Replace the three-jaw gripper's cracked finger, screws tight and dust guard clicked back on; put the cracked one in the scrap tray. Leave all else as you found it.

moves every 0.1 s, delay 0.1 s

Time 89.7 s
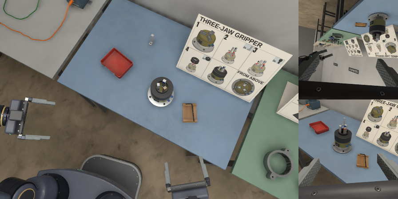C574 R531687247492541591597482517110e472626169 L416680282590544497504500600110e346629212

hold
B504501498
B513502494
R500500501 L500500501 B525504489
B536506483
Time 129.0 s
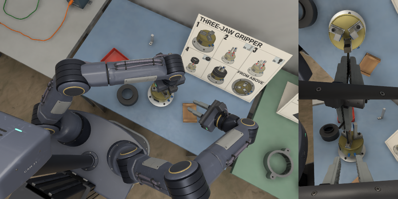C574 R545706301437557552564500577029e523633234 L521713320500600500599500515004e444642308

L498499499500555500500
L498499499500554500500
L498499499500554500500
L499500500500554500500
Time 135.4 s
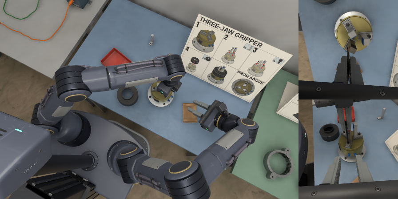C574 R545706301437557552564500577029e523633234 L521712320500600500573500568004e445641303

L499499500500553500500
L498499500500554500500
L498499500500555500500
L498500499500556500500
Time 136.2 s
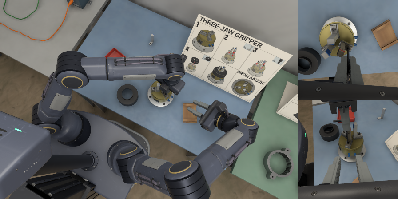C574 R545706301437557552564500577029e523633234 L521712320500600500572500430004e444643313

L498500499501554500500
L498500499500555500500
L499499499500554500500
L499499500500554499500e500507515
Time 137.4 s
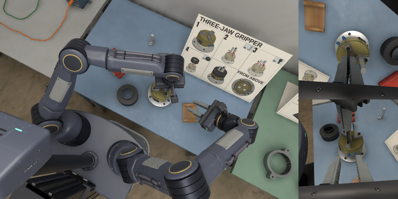C574 R545706301437557552564500577029e523633234 L521712320500600500400500509004e443650329

L498499499500554500500
L498499500500550499500
L499500500500531499500
L499500500500512500500
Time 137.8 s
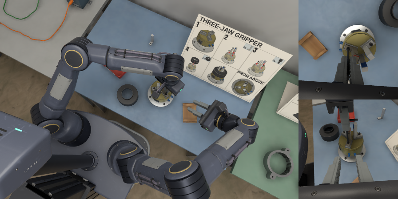C574 R545706301437557552564500577029e523633234 L521712320500600500433500574004e443653332

hold
L498499499
hold
hold
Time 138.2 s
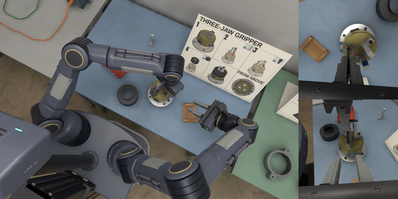C574 R545706301437557552564500577029e523633234 L521712320500600500436500577004e444654333

L498500499
L498503499
L499505500
Le502505504
hold
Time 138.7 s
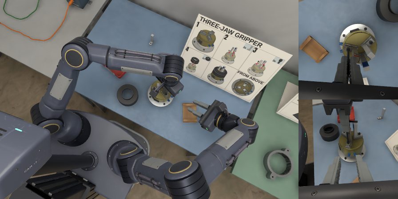C574 R545706301437557552564500577029e523633234 L521714320500600500436500577004e444654333

hold
L498500499500477500500
L498500499500454500500
L498500499500446500500
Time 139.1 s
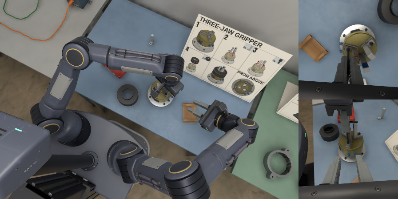C574 R545706301437557552564500577029e523633234 L521714320500600500427500568004e444654333

L499500499500447500500
L499500499500445500500
L498500499500445500500
L498500499500447500500
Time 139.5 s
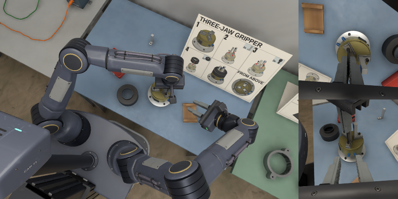C574 R545706301437557552564500577029e523633234 L521714320500600500400500493004e443650329

L498500499500446500500
L498500499499446500500
L498500500499446500500
L499500499500445501500
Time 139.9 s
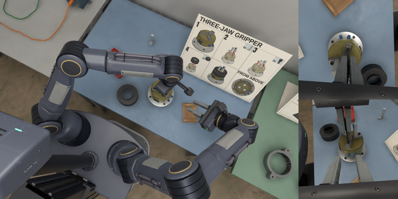C574 R545706301437557552564500577029e523633234 L521714320501600500436501423004e443647324

L499500499500446501500
L498500499500447500500e502497491
L498500499499445500500
L498500499499446500500
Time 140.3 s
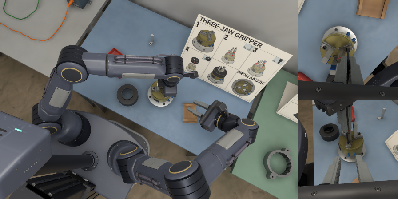C574 R545706301437557552564500577029e523633234 L521714320501600500523500403004e443644318

L498500499500446500500
L498500499500446500500
L498500499499445500500
L498500499499446500500
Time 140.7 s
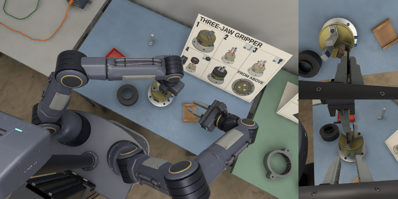C574 R545706301437557552564500577029e523633234 L521714320501600500587499450004e444642312

L498500499499446501500
L498500499499445501500
L498500499500446500500
L498500499500446500500
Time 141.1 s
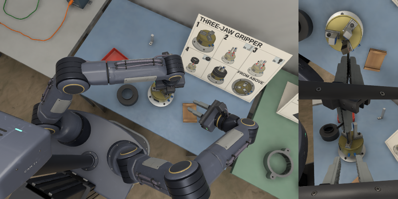C574 R545706301437557552564500577029e523633234 L521714320500600500595500530004e445641306

L499500499500447500500
L499500499500446500500
L499500499500450500500
L499499499500469500500
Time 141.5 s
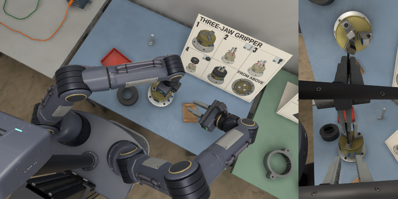C574 R545706301437557552564500577029e523633234 L521714320500600500553500585004e446641301

L498497499500488500500
L498495499
L498494499499504500500
L499496499500523500500
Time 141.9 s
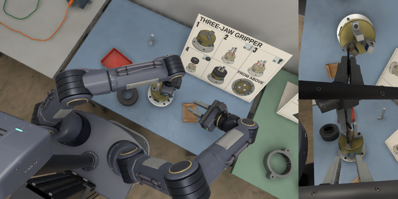C574 R545706301437557552564500577029e523633234 L521713320500600500528500596004e446641299

L499499501500543500500
L498499500500553500500
L498499500500554500500
L499499499500554500500
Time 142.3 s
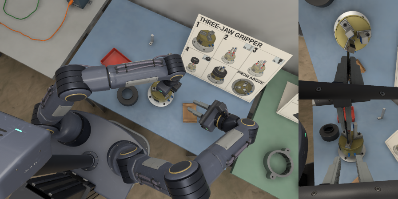C574 R545706301437557552564500577029e523633234 L521712320500600500572500569004e445641303

L499499499500554500500
L498499500500554500500
L498500500500555500500
L498500500500554500500
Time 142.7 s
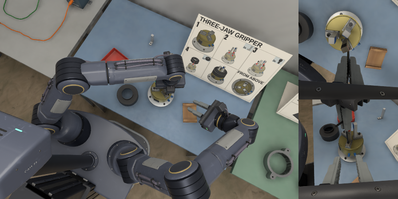C574 R545706301437557552564500577029e523633234 L521712320500600500599500485004e444642310

L499499499500555500500
L499499499500554500500
L499499500500555500500
L498500500500554500500
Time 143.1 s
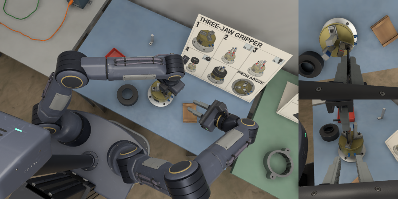C574 R545706301437557552564500577029e523633234 L521712320500600500556500417004e443643316

L498499499500555500500e499506516
L498499499500554500500
L499500500500553500500
L499500499500554500500
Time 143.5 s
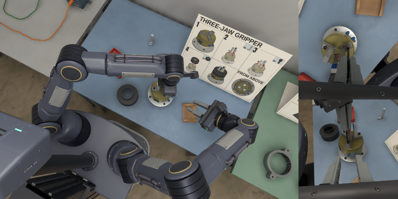C574 R545706301437557552564500577029e523633234 L521712320500600500478500402004e443646322

L499499499500555499500
L498499500500554499500
L498499500500554500500
L499499499500554500500
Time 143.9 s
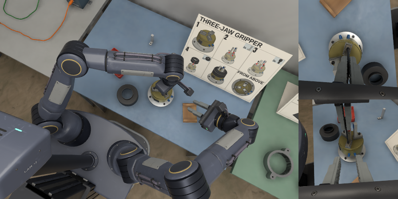C574 R545706301437557552564500577029e523633234 L521712320500600500419500441004e443648325

L499500499500553500500
L498499500501554499500
L498499500500554499500
L498499499500555500500
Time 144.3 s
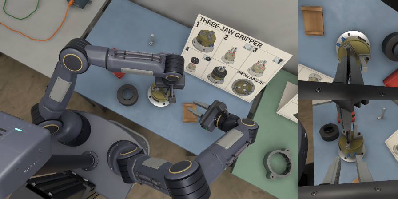C574 R545706301437557552564500577029e523633234 L521712320500600500404500528004e443651331

L499500500500551500500
L499499500500531500500
L498499500500511500500
hold
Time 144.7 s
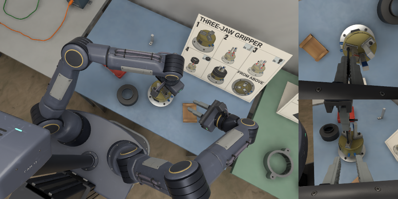C574 R545706301437557552564500577029e523633234 L521712320500600500435500576004e444653333

hold
L499500499
L499501499
L499503499
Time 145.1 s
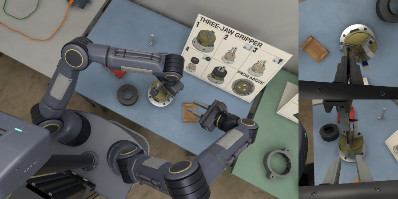C574 R545706301437557552564500577029e523633234 L521712320500600500436500577004e444653333

L499505500
hold
hold
L498500499500478500500e500500499
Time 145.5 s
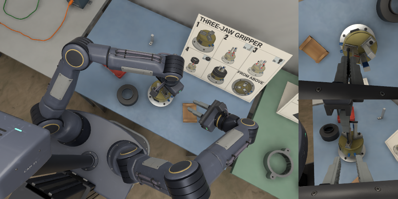C574 R545706301437557552564500577029e523633234 L521714320500600500436500577004e444654333

L498500499500457500500
L499500499500449500500
L499500499500447500500
L498500499500448500500
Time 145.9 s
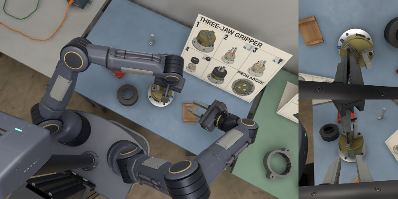C574 R545706301437557552564500577029e523633234 L521714320500600500404500526004e443652331

L498500499500448500500
L498500499500448500500
L499500499500448500500
L499501499500448500500
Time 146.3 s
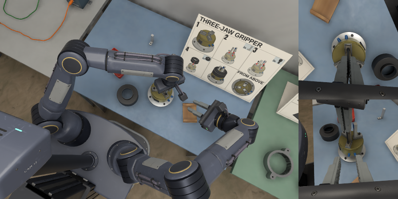C574 R545706301437557552564500577029e523633234 L521713320500600500418501442004e443648325

L499501500500448500500
L498501500499448500500
L498501500499448500500
L498501499500447500500
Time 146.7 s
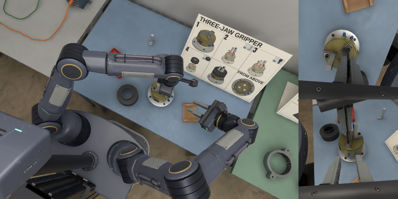C574 R545706301437557552564500577029e523633234 L521713320500600500474500404004e443646322

L498501499500449500500
L498501499500448500500
L499501499500448501500e503499491
L499501499500449501500
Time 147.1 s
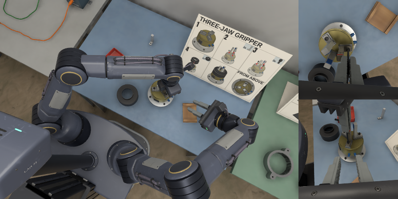C574 R545706301437557552564500577029e523633234 L521713320501600500549500413004e443643316

L498501499499448500500
L498501499500448499500
L498501499500448500500
L498501499499447500500
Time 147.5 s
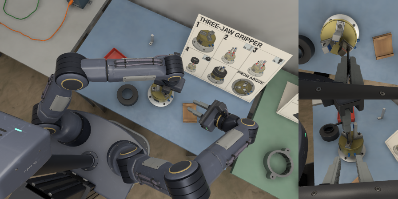C574 R545706301437557552564500577029e523633234 L521713320501600501596500473004e444642312

L498501499499448500500
L499501499500447500500
L499501499500448501500
L499501499500447500500
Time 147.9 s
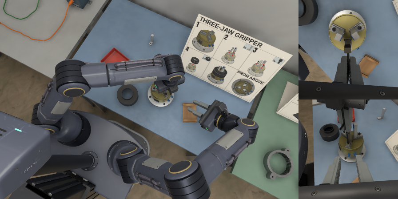C574 R545706301437557552564500577029e523633234 L521713320500600500582500558004e445641305

L498501499500448500500
L498501499500448500500
L499501499500451500500
L499501499500470500500
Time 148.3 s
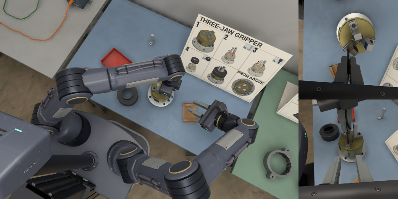C574 R545706301437557552564500577029e523633234 L521713320500600500528500596004e446641300

L499501499500490500500
hold
hold
L498489499
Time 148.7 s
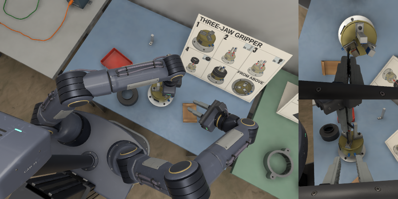C574 R545706301437557552564500577029e523633234 L521713320500600500510500600004e447641298

L498477499
L498465500
R497499501 L495460501501501500500
R489499508498503499500 L480466508504506500500
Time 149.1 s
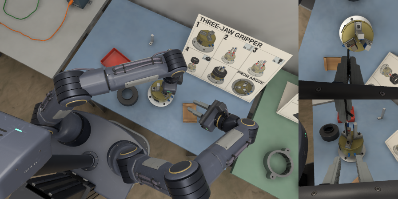C574 R545706301437557552564500577029e523633234 L521703320500600500510500599004e446640298

R479499516497507497500 L463475515506511500500
R468499525495511495500 L449481521508515499500
R463500530494513495500 L443484523510517500500
R462500531494514495500 L443486523511517501500
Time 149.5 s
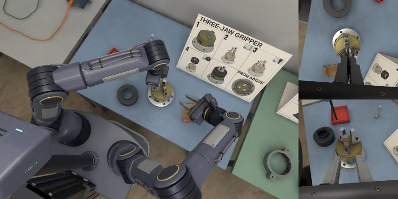C574 R535706310446563556573501569029e517631232 L504692328502599510528490596004e431632298

R465500529495514495500 L445487524511516502500
R471499523497511496500 L443487525511516503500
R481499515498507497500 L443487524510516503500
R490499507499504498500 L444486523510517503500
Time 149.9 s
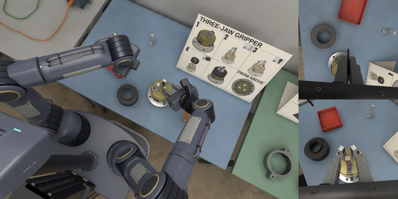C574 R521706321460570559584501555029e509629227 L480687338504597525551476583004e407625298

L443486524511516504500
L442486524512516505500
L442486524512516506500
L442485524511515507500
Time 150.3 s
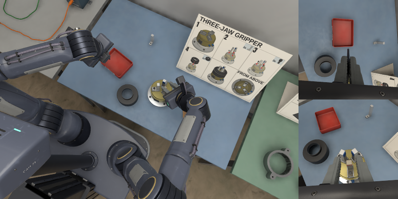C574 R520706322463571560585500553029e508628226 L456681349507592539571468563004e381626301

L443485524511514507500
L443485524512515507500
L444485523512514508500
L442485524512514509500e451533502
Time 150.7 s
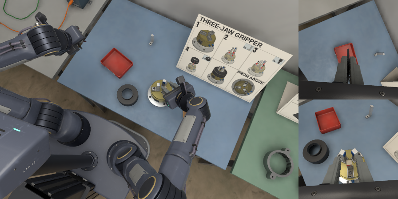C574 R520706322463571560585500553029e508628226 L431675360509585553586467539004e356635304

L446486522511512508500e458534501
L457489518509510507500e468528499
L471492512506506505500e481518498
L486495505503502503500
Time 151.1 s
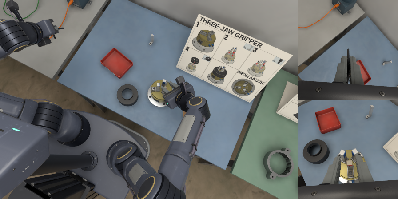C574 R520706322463571560585500553029e508628226 L411671368511577562594472519004e337650304

hold
hold
L500499499500500500500
L500499499
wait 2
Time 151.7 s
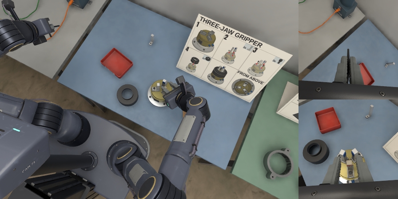C574 R520706322463571560585500553029e508628226 L409670369510577564595473517004e335651304

R501500499 L501499499
L502499499
hold
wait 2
R498509502
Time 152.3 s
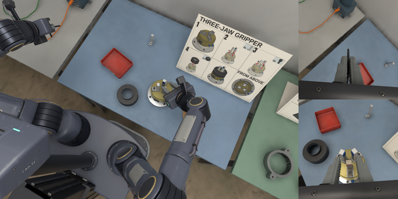C574 R520706322463571560585500553029e508628226 L409670369510577564595473517004e336651304

R496519505
R495525506
R495526506
R497519505
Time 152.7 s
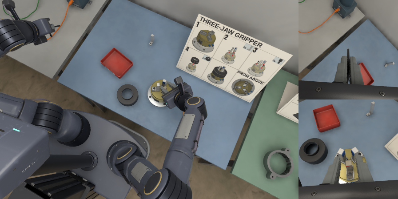C574 R519713324463571560585500553029e512629230 L409670369510577564595473517004e336651304

R498512502
R498505501
R499501499
hold
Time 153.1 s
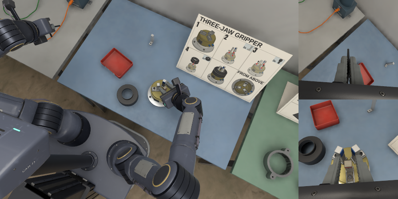C574 R518719326463571560585500553029e516630233 L409670369510577564595473517004e336651304

R500500499500500500472
hold
hold
R500499499
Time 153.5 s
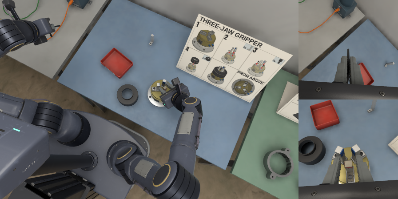C574 R518719326463571560585500553016e516630233 L409670369510577564595473517004e336651304

hold
hold
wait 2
R500488499
R500475499
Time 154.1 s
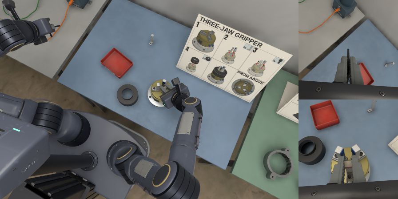C574 R518718326463571560585500553013e515630232 L409670369510577564595473517004e336651304

R499464499
R499459500500499499500
R497464502502495495500
R494475505506490489500
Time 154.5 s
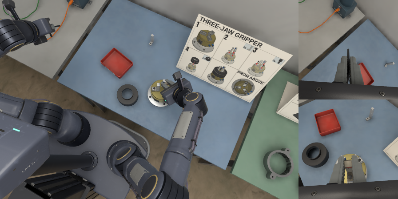C574 R517703326463571560584498554013e510629228 L409670369510577564595473517004e336651304

R490489508510484481500
R487500511512478475500
R485507512512475471500
R484509513512473469500
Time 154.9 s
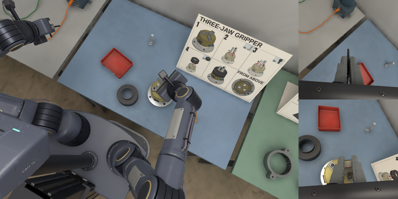C574 R512701331470573561556461574013e508629226 L409670369510577564595473517004e336651304

R484509513512472468500
R485509512510473469500
R485508512509473469500
R485508512508473469500
